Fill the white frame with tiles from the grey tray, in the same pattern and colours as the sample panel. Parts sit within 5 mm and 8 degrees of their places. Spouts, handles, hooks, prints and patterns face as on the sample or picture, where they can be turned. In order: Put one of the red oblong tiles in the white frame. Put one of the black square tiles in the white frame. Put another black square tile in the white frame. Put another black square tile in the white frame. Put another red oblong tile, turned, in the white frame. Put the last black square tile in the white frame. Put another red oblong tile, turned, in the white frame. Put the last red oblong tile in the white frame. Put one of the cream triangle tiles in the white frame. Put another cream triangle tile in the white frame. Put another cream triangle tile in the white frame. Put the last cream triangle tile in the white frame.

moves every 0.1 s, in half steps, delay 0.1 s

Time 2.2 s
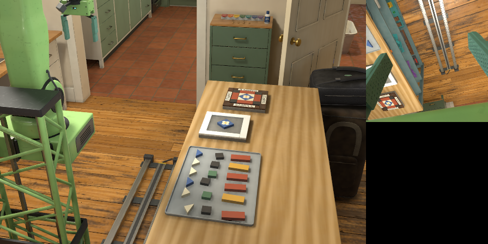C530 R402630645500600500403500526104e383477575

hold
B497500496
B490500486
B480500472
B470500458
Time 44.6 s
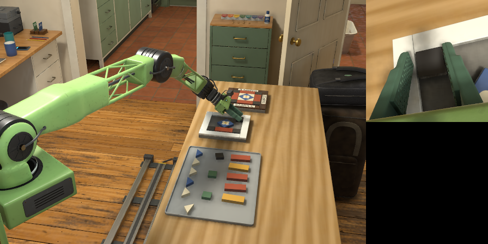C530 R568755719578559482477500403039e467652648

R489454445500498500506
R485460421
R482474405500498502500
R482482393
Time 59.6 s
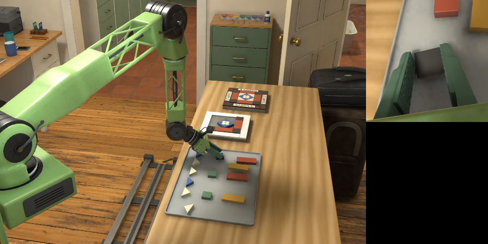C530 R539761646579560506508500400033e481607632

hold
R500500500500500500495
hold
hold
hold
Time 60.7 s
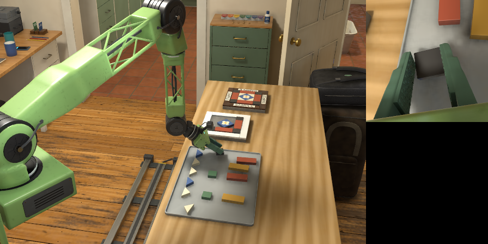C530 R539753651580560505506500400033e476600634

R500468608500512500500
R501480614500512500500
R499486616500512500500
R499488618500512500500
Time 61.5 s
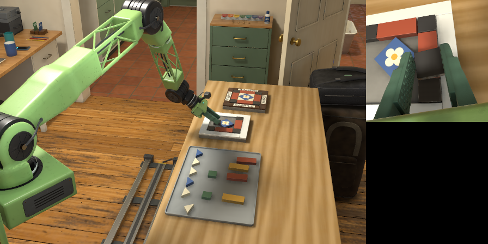C530 R539746700579561489487500401033e457614650

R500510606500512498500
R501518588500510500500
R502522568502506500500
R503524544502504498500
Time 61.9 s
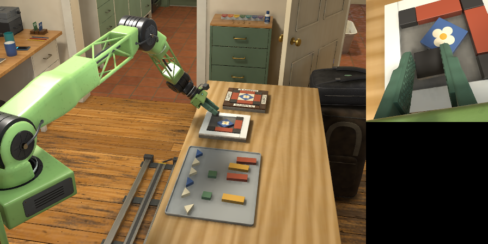C530 R539749721577561483478500402033e452633656

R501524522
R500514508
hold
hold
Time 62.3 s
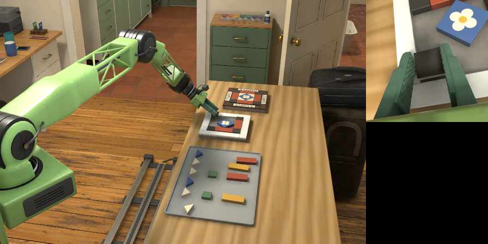C530 R539752725578560482477500403033e451640657

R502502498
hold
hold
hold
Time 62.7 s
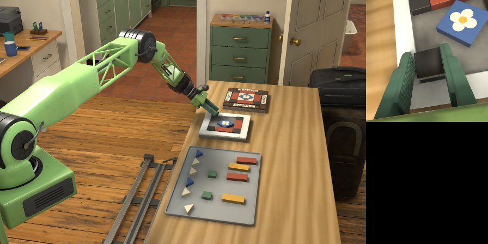C530 R539752725578560482477500403033e451640657

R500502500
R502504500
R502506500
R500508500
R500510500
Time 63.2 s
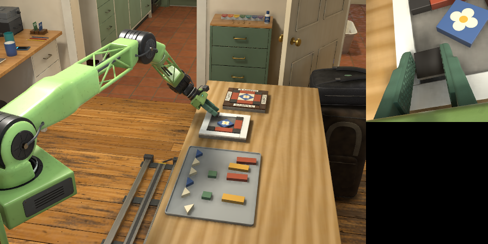C530 R539754725578560482477500403033e451641657

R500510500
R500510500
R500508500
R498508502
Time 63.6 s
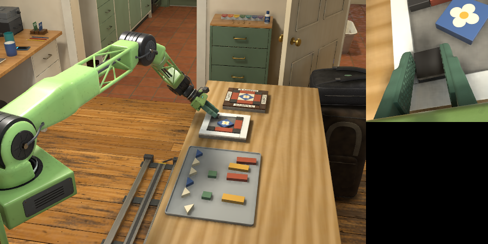C530 R539756725578560482477500403033e451643657

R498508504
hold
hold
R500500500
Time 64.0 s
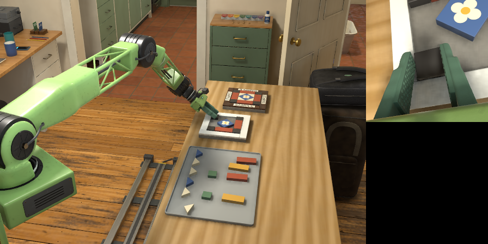C530 R539757726578560482477500403033e451644657

hold
R500500500500500500510
R500500500500500500506
hold
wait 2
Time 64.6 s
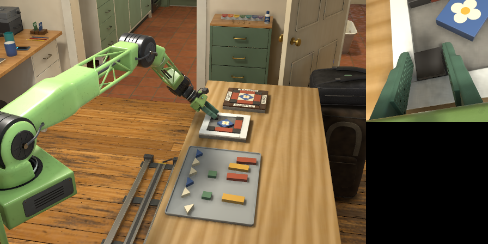C530 R539757726578560482477500403039e451644657

hold
R500484500
R500468494
R502454468
R506454436500500500506
R509460407
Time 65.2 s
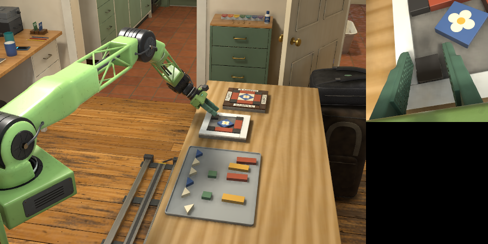C530 R539750721578560482478501403039e453630655

R508472391
R509484383498498500500
R509488379
R509492381
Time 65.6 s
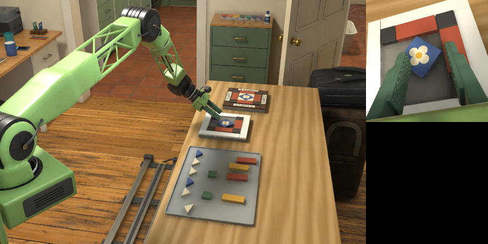C530 R541744698579560484479501402045e459611648

R509494381
R509498381498500500500
R509500379
R509502381500500500500
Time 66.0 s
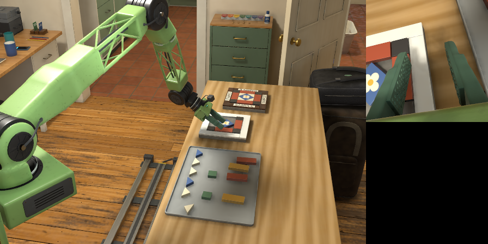C530 R543743672579560484480500402045e467600639

R511504381500500500500
R511508381
R509510381498498500500
R509512381
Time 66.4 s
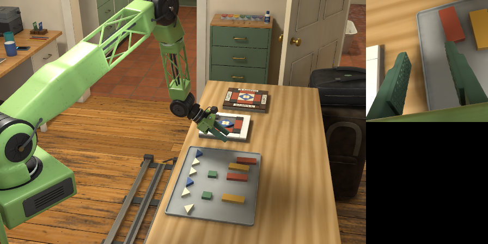C530 R545744646579559485480500402045e478594630

R509514383500500498500
R510520387500500498500
R508526395
R507530411
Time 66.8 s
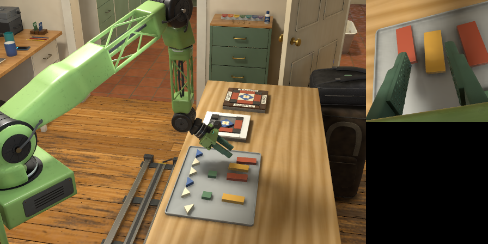C530 R547748621580559485482500402045e490596620

R506530434
R504528460
R503526478
R500516492
